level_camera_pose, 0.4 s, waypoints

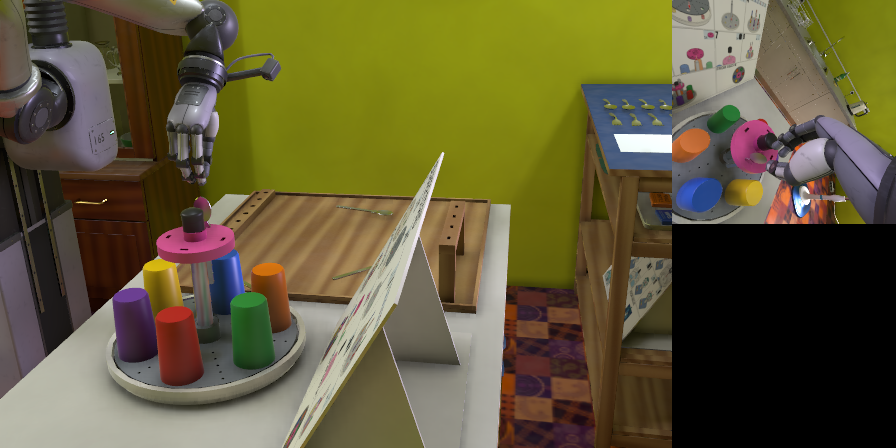R -192 289 941, -6 100 1, -23 0 -97, 13, tips 12 26 104, 20 52 105, 5 52 105, -8 34 56. Base. Camera 1336, -2 37 93, 100 4 0
R452572485494600501477500403013t500500500i500500500m500500500r500500500 B500500500

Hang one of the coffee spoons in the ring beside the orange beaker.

R451572484500600500471500404013t501500500i500499500r500500499
